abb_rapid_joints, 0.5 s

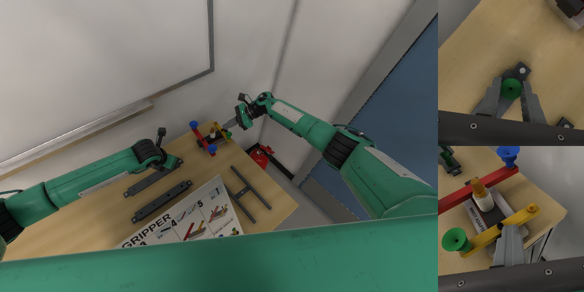R joints 53 21 -66 46 -64 63 -93, 706 -98 56, -1 80 -61, 100 3 3, 0. L joints 40 40 -71 103 -144 62 36, 556 143 36, 37 -20 -90, -47 -88 0, 26. Torso joints 802. Base. Camera 120 -6 743, 57 -6 -82, -10 -99 0
T_ROB_R: MoveAbsJ [53.0,21.5,-65.8,46.1,-64.5,62.7,-93.4], vmax, fine, tool0;
T_ROB_R: g_MoveTo 0.0;
T_ROB_L: MoveAbsJ [39.9,39.8,-71.5,103.1,-143.9,61.8,35.7], vmax, fine, tool0;
T_ROB_L: g_MoveTo 26.3;
Set_torso [802.2];
Set_base [0.0,0.0,0.0];

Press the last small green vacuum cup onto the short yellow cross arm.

T_ROB_R: MoveAbsJ [52.6,20.1,-67.2,43.3,-66.0,62.4,-93.7], vmax, fine, tool0;
T_ROB_L: MoveAbsJ [43.0,39.9,-71.6,105.0,-141.4,64.7,36.3], vmax, fine, tool0;
T_ROB_L: g_MoveTo 16.2;
Set_torso [800.2];
